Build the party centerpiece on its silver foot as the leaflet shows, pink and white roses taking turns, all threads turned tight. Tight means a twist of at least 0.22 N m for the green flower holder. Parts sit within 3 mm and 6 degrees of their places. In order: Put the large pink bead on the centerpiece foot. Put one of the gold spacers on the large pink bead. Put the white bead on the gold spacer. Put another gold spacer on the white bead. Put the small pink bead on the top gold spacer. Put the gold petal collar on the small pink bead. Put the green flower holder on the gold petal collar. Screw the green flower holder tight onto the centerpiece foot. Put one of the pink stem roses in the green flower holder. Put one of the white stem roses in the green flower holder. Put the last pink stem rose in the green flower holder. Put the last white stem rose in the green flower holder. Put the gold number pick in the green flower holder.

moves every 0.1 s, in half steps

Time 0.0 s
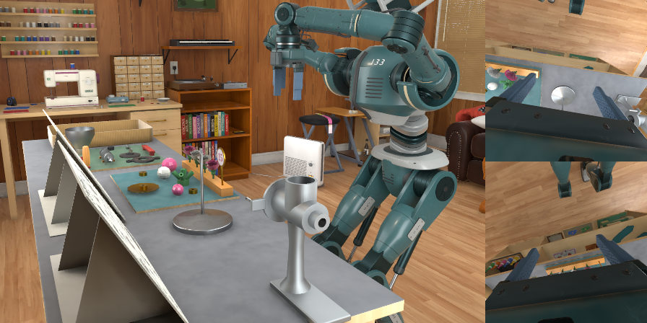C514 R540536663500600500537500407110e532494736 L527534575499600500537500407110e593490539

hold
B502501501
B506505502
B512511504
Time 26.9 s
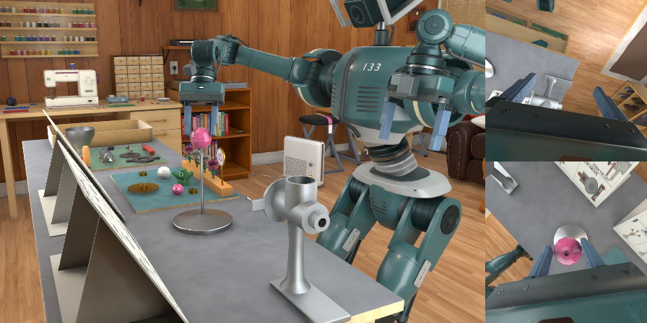C514 R471553540497592461400500508054e484502636 L576544470482598490551500414110e651520454

R498504498
R500508500
R500510500
hold
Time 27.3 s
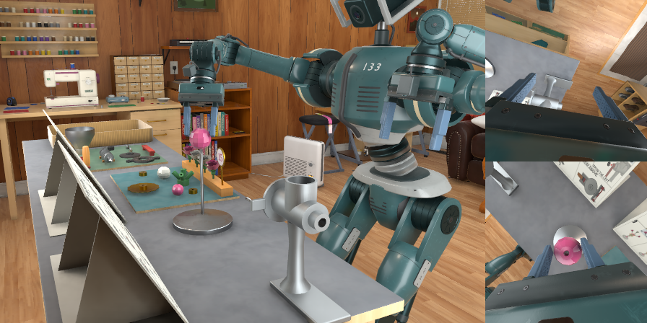C514 R471553540497592461400500508054e484502636 L576544470482598489551500414110e651520454

R500512500
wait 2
R500504500
R500496500
R500496502
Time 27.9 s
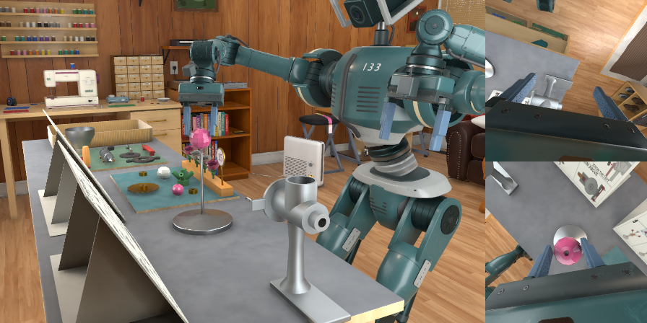C514 R471553540497592461400501508054e484502636 L576544470482598490551500414110e651520454

R499496506
R499500506
R498504502
R500508500
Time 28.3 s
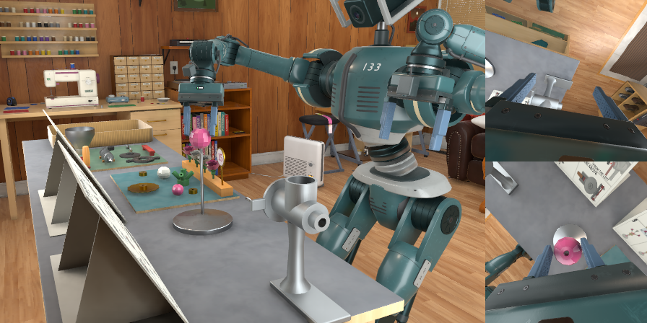C514 R471553541497592461400501508054e484502636 L576544470482598490551500414110e651520454

R500510500
hold
R500512500
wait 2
R500504500
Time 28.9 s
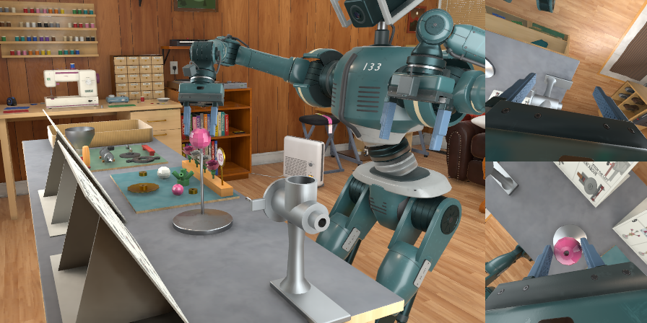C514 R471553541497592460400500508054e484503637 L576544470482598489551500414110e651520454

R500496498
R505496495
R509496494
R507500496
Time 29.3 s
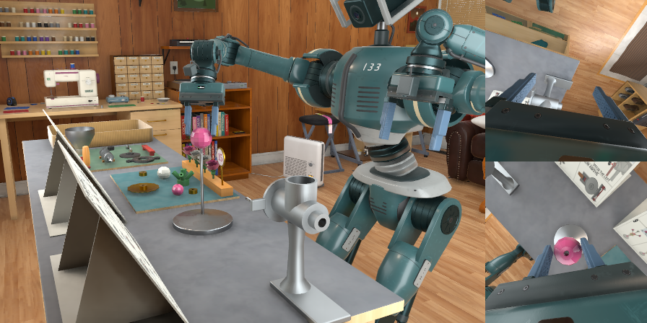C514 R472553540497592461400501508054e484502636 L576544470482598490551500414110e651520454

R502504500
R500508500
R500510500
R500510500
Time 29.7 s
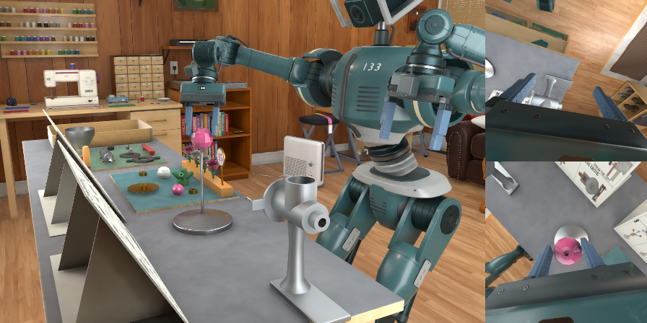C514 R472553540497592461400500508054e484503636 L576544470482598489551500414110e651520454

hold
hold
R500504500
R500496500
R499494504
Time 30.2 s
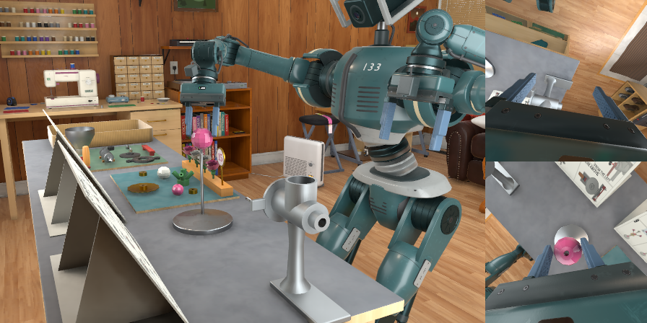C514 R472553540497592461400501508054e484503636 L576544470482598490551500414110e651520454

R499496506
R499502506
R498506502
R500508500
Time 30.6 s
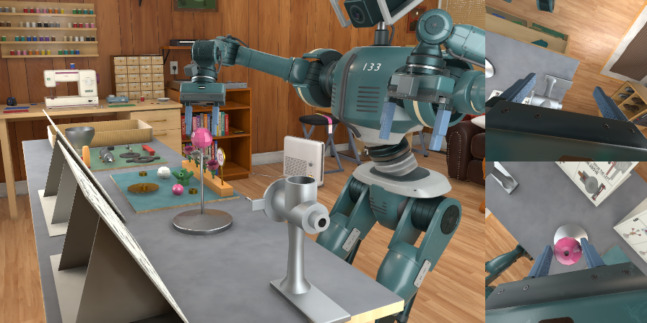C514 R472553541497592461400500508054e484503637 L576544470482598490551500414110e651520454

R500510500
hold
hold
hold
R500504500
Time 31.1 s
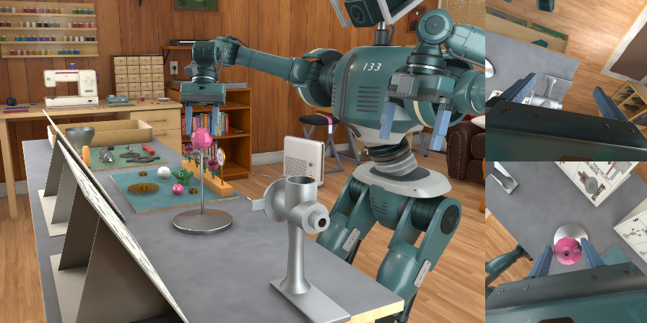C514 R472553541497592460400500508054e484503637 L576544470482598489551500414110e651520454

R500496498e502492498
R499494496e501492496
R499496496e501494496
R500502498
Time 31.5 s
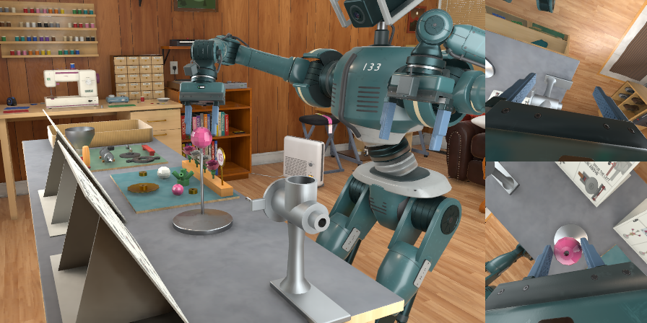C514 R472553540497592461400500508054e484502636 L576544470482598490551500414110e651520454

R498504498
R500508500
R500510500
hold
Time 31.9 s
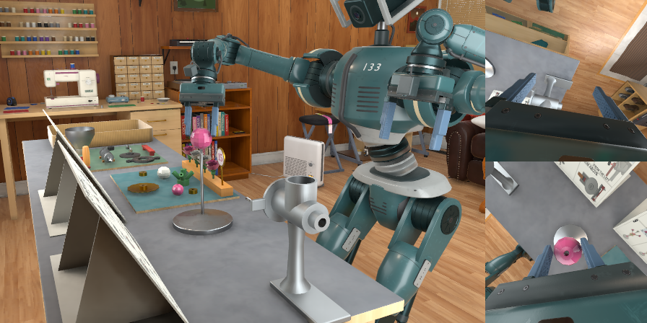C514 R471553540497592461400500508054e484502636 L576544470482598489551500414110e651520454

hold
R500504500
R500496500
R499496496
R499496494
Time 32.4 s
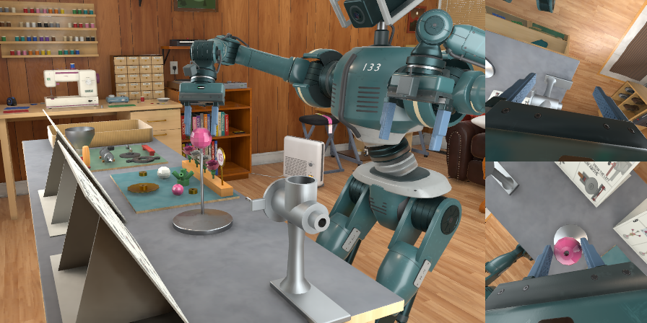C514 R471553540497592461400500508054e484502636 L576544470482598490551500414110e651520454

R499500496
R500504498
R500508500
R500510500
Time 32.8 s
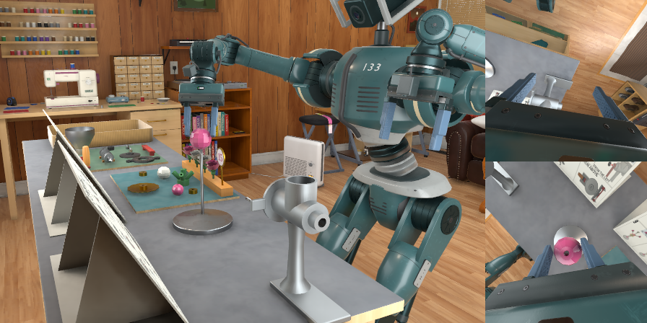C514 R471553539497592461400500508054e484502635 L576544470482598490551500414110e651520454

R500510500
hold
hold
R501492504
R501476506
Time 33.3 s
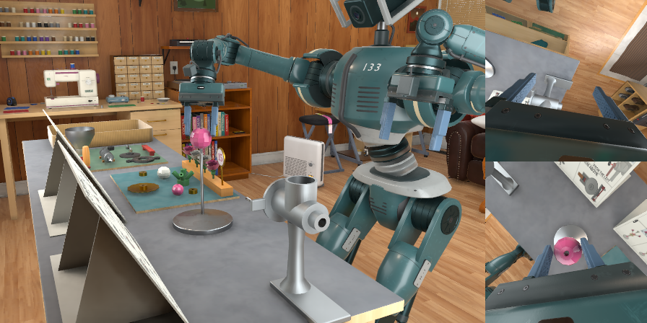C514 R471552540497592461400501508054e484502636 L576544470482598490551500414110e651520454

R501474504
hold
hold
hold
R499506494
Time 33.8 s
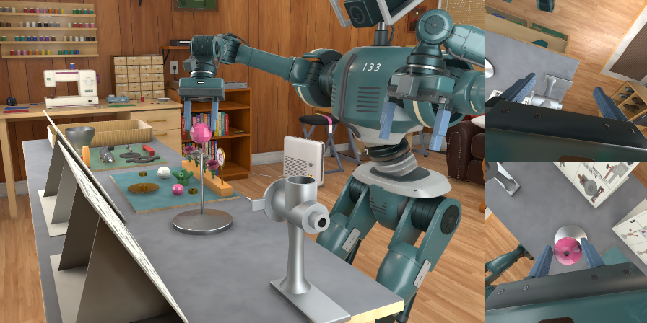C514 R471550540497592461400501508054e484501636 L576544470482598490551500414110e651520454

R500512490
R501516494
R500514498
R500512500
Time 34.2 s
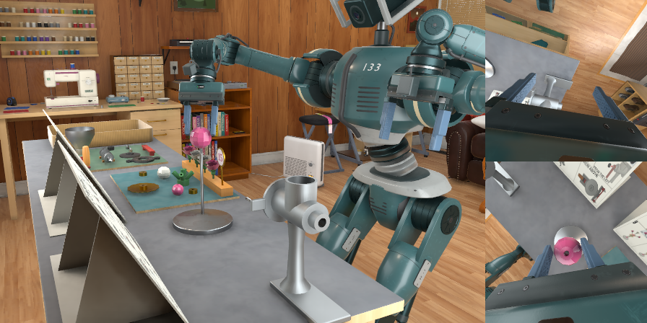C514 R471552539497592461400501508054e484502635 L576544470482598490551500414110e651520454

R500510500
R500510500
R500510500
R500506500
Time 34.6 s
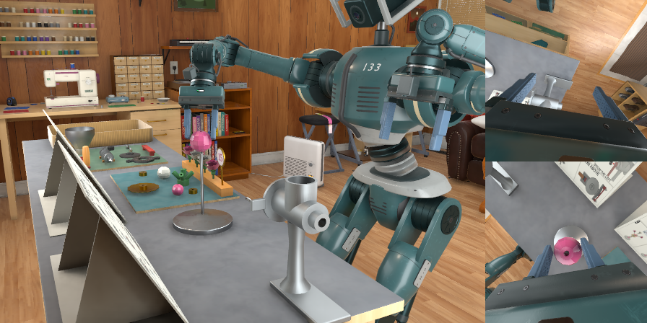C514 R471555539497592461400501508054e483503635 L576544470482598490551500414110e651520454

hold
hold
R500534502
R500568502
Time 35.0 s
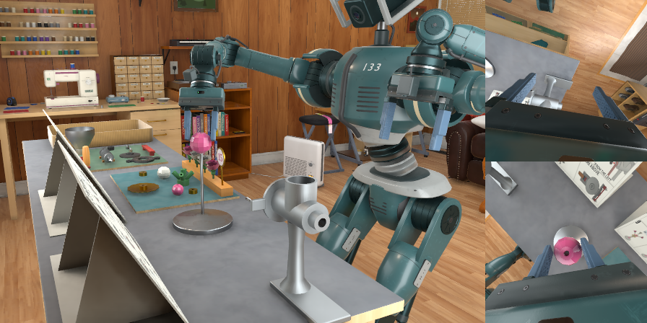C514 R471558539497592461400500508054e483504635 L576544470482598490551500414110e651520454

R498592500e493528493
R500602500
R500606502
R500604502
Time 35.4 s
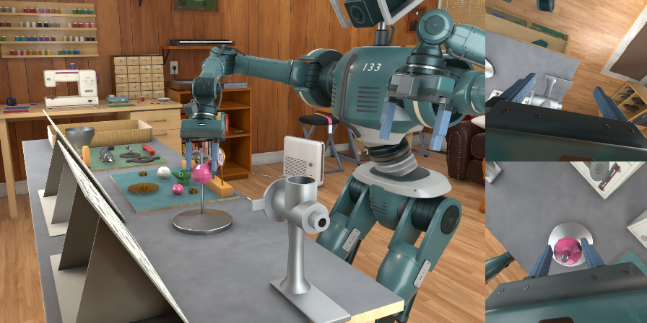C514 R471579539497592461400501508054e481512633 L576544470482598490551500414110e651520454

R500592502
R501588504
R501606506
R493506495500500500500
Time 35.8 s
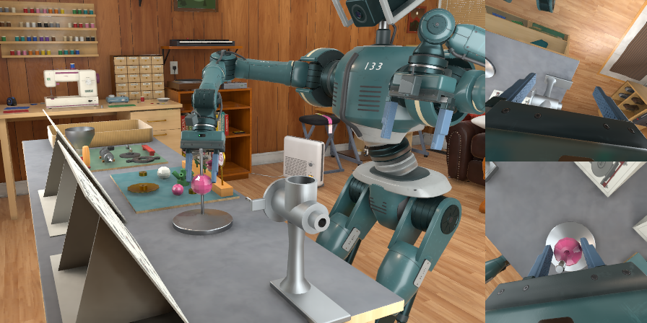C514 R471583538497591458400500508054e481515633 L577544470482598489551500414110e652520454

hold
hold
hold
hold
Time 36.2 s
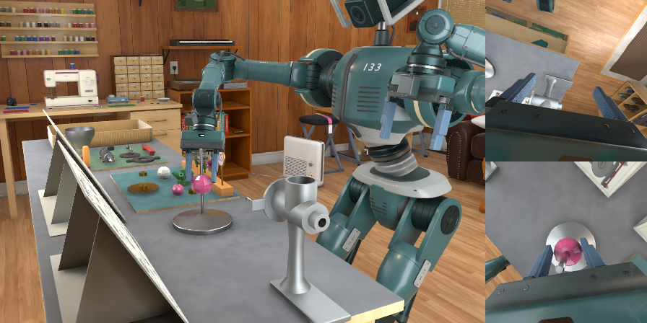C514 R471583538497591458400501508053e481515633 L577544470482598489551500414110e651520454

L498500498
R496506499
R496504501
R498504500
R500502500
hold
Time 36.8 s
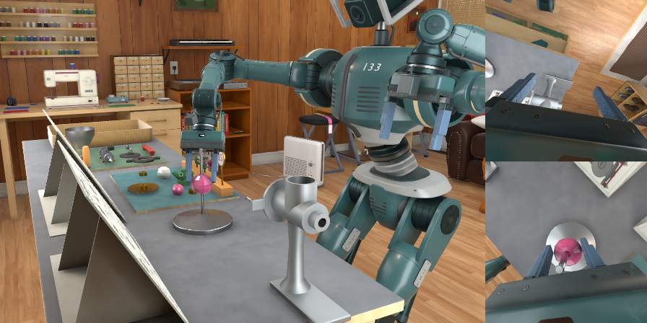C514 R471583538497591458400501508053e481515634 L576544470482598490551500414110e651520454

R500500502496500501500
R501496504488500502500
R501496504
R500498502496500499500
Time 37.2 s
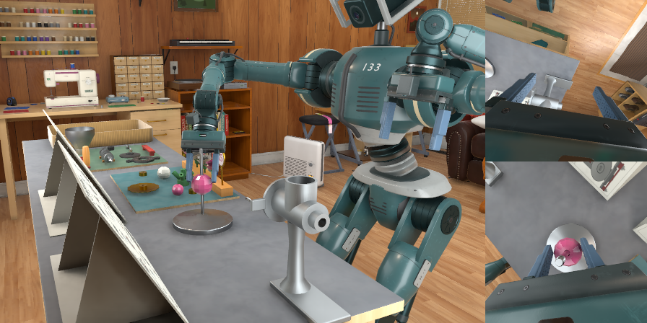C514 R471583538496588453400500508053e481516637 L576544470482598490551500414110e651520454

hold
hold
R500500502
R500504502
R500510502
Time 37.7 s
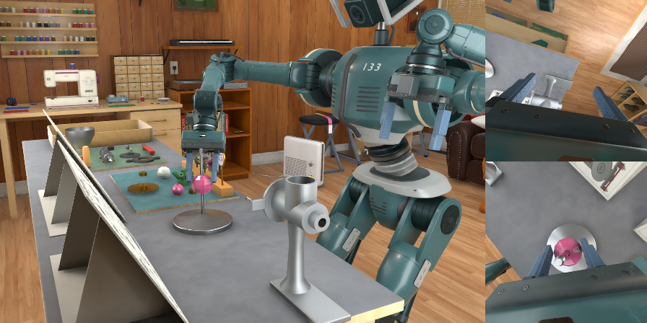C514 R471583538497588453400500508053e481516637 L576544470482598490551500414110e651520454

R500514502500500500500
R500512502
R501512504
R501510504
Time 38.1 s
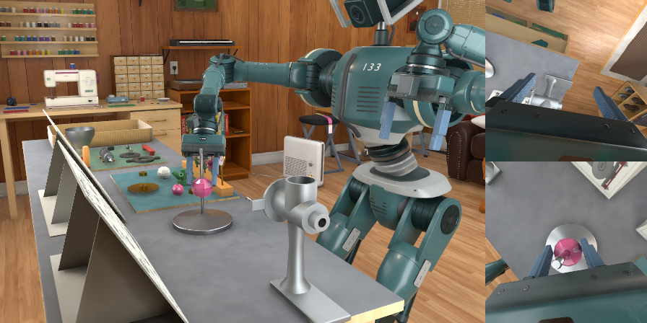C514 R471585538496588453400500508053e481517637 L576544470482598490551500414110e651520454

hold
R500504502
hold
hold
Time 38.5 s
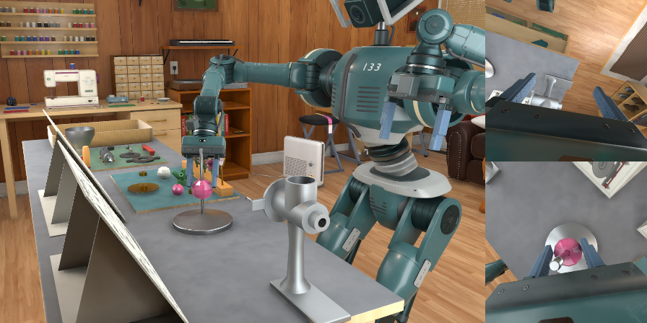C514 R471586538497588452400500508053e481518637 L576544470482598490551500414110e651520454

R501530504
R501558504
R501560504e497516486
R501540504e498508488
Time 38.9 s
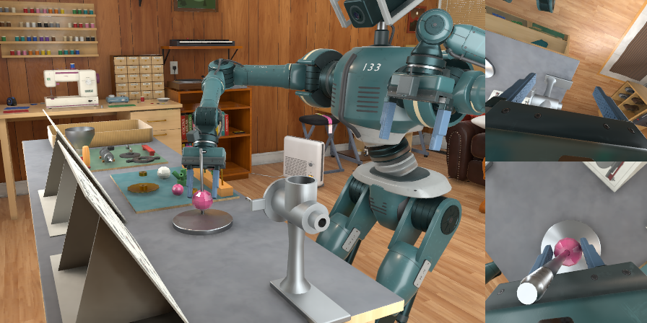C514 R471595538497588452400500508053e481521635 L576544470482598490551500414110e651520454

R501522504e499506494
Re499504496
hold
hold
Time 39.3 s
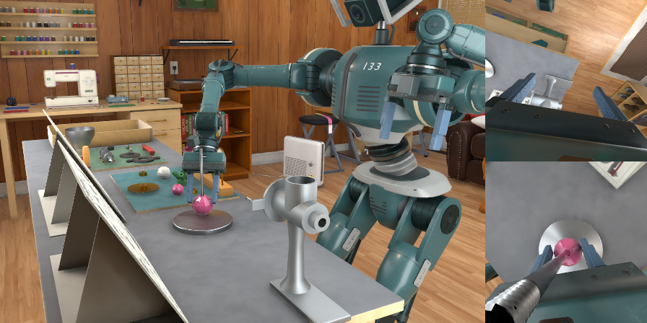C514 R471597538496588452400500508053e481522634 L576544470482598490551500414110e652520454

R501504504502500500513
R501502504
hold
hold
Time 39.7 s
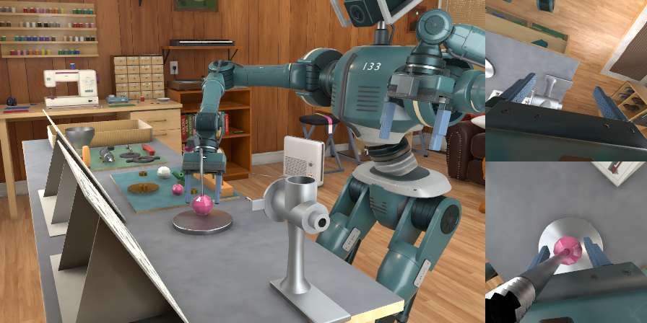C514 R471598539497588453400501508066e481522635 L576544470482598490551500414110e652520454

hold
R500498498
hold
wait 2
R500472500
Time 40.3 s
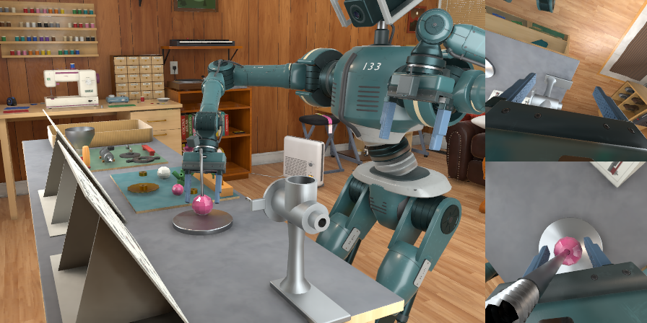C514 R471597539497588453400500508066e481522634 L576544470482598490551500414110e652520454

R498446502
R491442516500504500500
R480456533500510500500
R463468561502516500500
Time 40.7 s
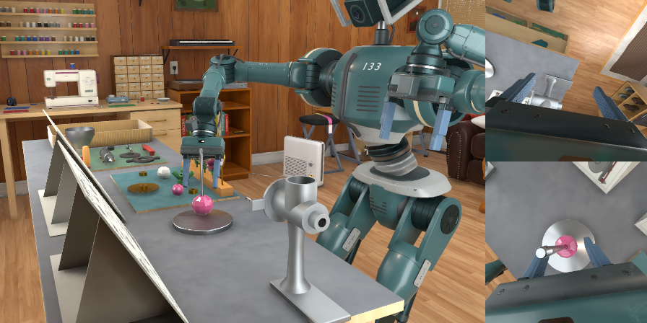C514 R469586542495588453401500512066e482517640 L576544470482598490551500414110e652520454

R449474588502522500500
R440482606502530500500
R437490611502534500500e537494582
R434498614504538499500
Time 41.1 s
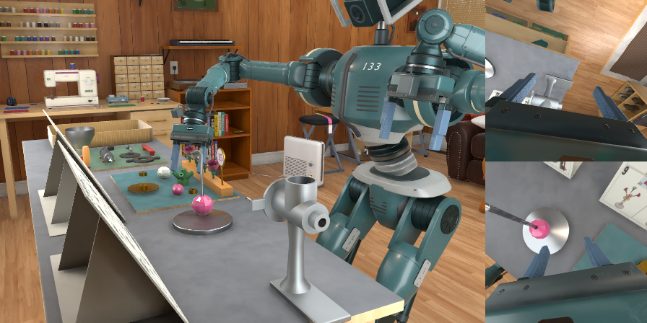C514 R457582564485589456405500532066e489516657 L576544470482598490551500414110e652520454

R434500614504540499500
R434504616504544499500
R434506616504546497500
R436508615504544497500
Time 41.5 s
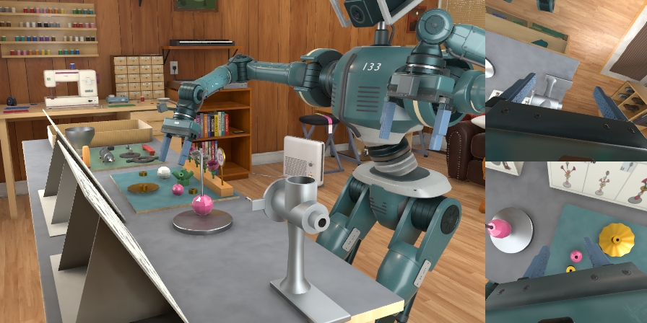C514 R443583589474590465420500560066e497519670 L576544470482598490551500414110e651520454

R436510615504546497500
R436512617504546499500
R436514617504544499500e520502518
R436518615502542498500e513498512
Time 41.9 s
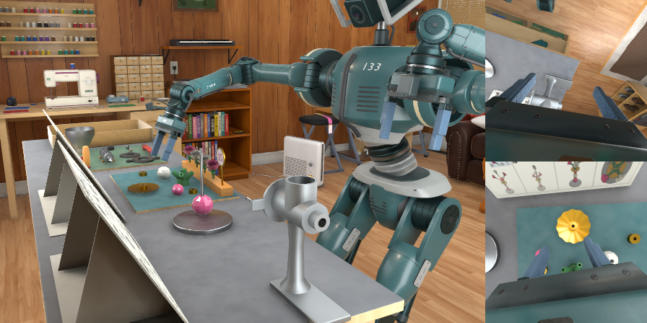C514 R429585614466591477445500583066e502521676 L576544470482598490551500414110e651520454

R437520613502540498500
R438524615504538499500
R441528612502534500500
R447534601502528500500
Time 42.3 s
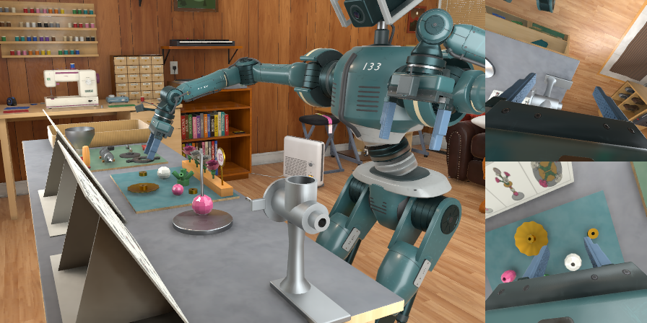C514 R416590639462592488470500596066e502522676 L576544470482598490551500414110e652520454

R456538583502522500500
R470540553502514500500
R485540526
R495524507500502500500
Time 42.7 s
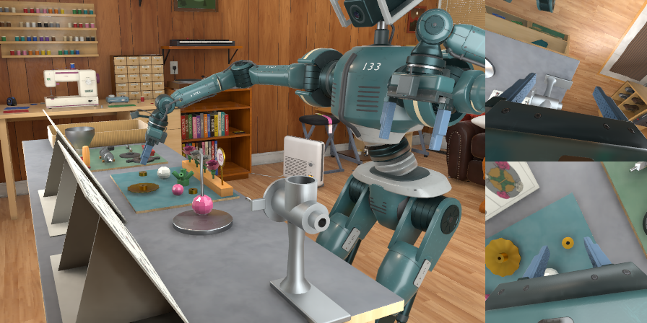C514 R409599651462592493481500598066e499524673 L576544470482598490551500414110e652520454

hold
R500500498
hold
R500504500500500502479
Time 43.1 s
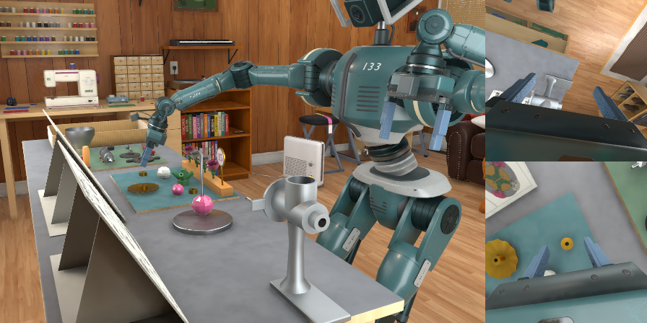C514 R409600651462592493482500598066e499524672 L576544470482598490551500414110e651520454

R498522498
R495540497
R493544497
R498536500
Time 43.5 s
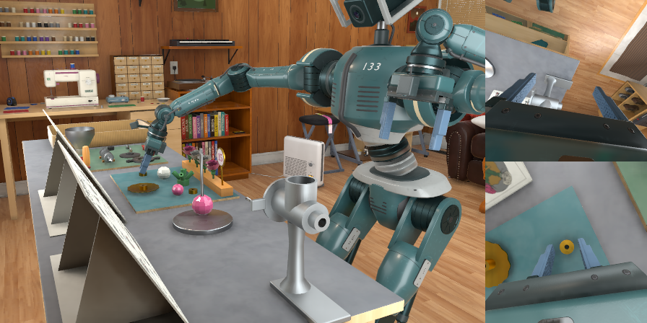C514 R408608651462592493482500598045e497526670 L576544470482598490551500414110e651520454

R500520500
hold
hold
hold
R500500500500500500460
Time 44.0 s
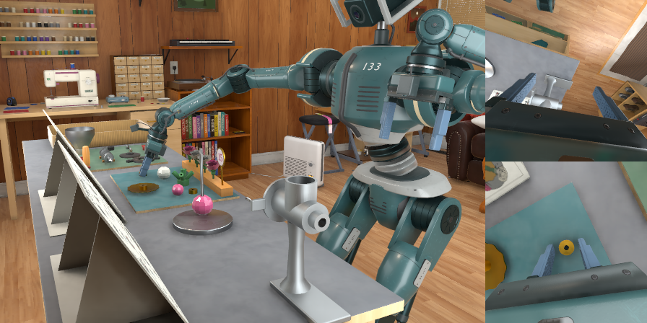C514 R408609651461592493482500598045e496527669 L576544470482598490551500414110e651520454

R500500500500500500460
R500500500500500500460
R500500500500500500467
hold
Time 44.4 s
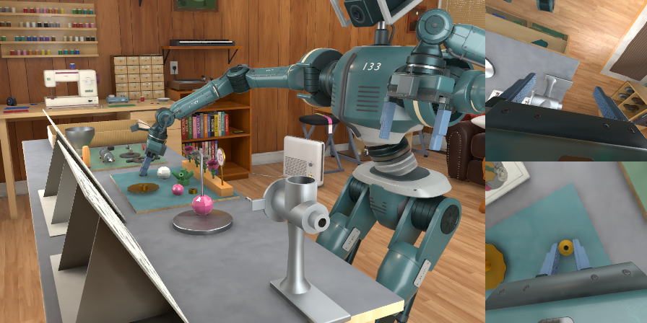C514 R408609651461592493482500598026e496527669 L576544470482598490551500414110e651520454

hold
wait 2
R502470498500496500500
R506438489500494500500
R519420465500488500500e522470528 Le500500502
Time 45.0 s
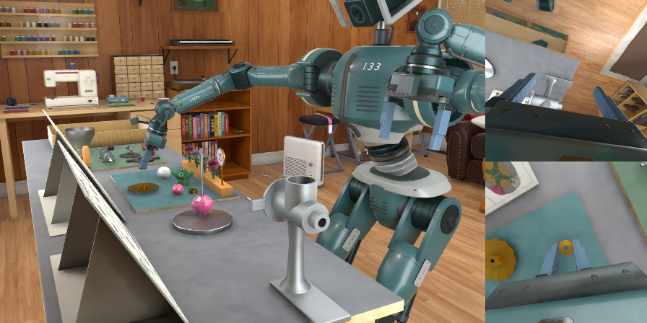C514 R409601649461592492479500598026e498525671 L576544470482598490551500414110e651520454

R534418438500480500500
R546422417500472500500
R552430406500468498500
R557438398500466498500
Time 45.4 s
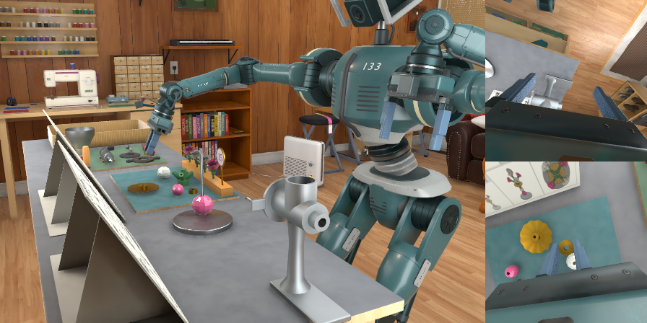C514 R419584631464592484459499591026e503521677 L576544470482598490551500414110e652520454

R558444394500464498500
R561450391500460498500
R563454389500456498500
R563456389500456498500e481478477
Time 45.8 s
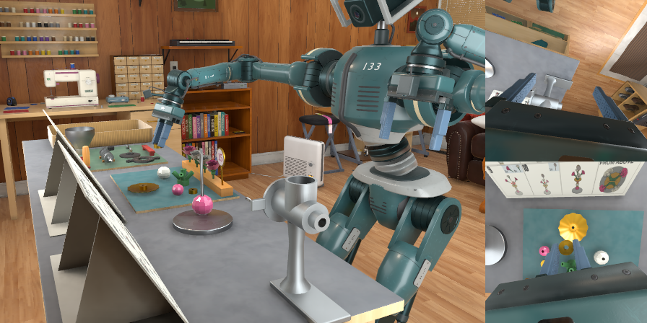C514 R432574608470592475433499575026e502519676 L576544470482598490551500414110e651520454

R563458387500456498500
R563460389500456500500
R565464389500458500500
R565466389500458498500
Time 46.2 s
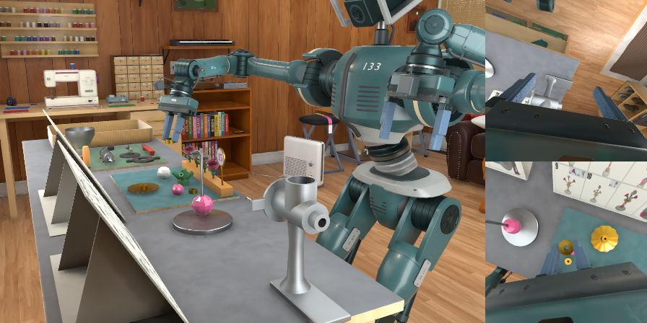C514 R446565584480592467413499550026e496514668 L576544470482598489551500414110e651520454

R565468389500458498500e466470442
R565468389500462500500
R565468391500466500500
R565474391500468500500
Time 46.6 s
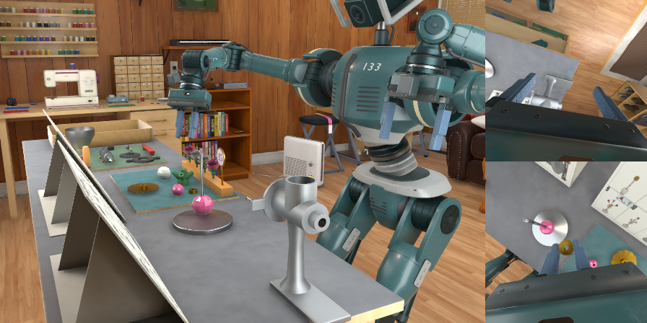C514 R460558560490592463403499523026e488508654 L576544470482598490551500414110e651520454

R562478393498472500500e475472419
R552484408498478498500
R540492428500484498500
R526506456
